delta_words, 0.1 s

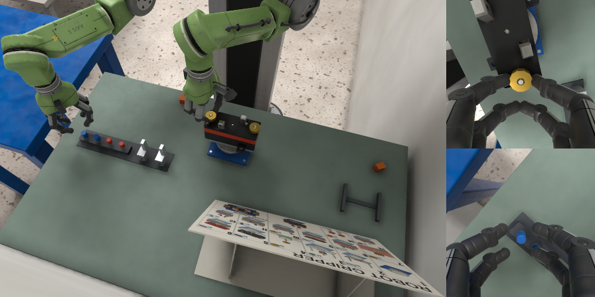R -416 724 485, 0 100 0, 88 0 47, 29, tips 19 -23 146, 18 22 146, -18 22 147, -18 -23 147. L -51 673 481, 1 100 0, -57 0 -82, 22, tips 19 19 146, 18 -19 146, -18 -6 142, -18 6 142. Base. Camera 1603, 0 88 48, 100 1 0

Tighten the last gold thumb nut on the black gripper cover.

R right 0 tipaway 0 open 1t500500500i500500500m500500500r500500500 L right 7 up 1 away 5 cw 29 close 15t500486495i500520492m500507497r500493497 B500500500
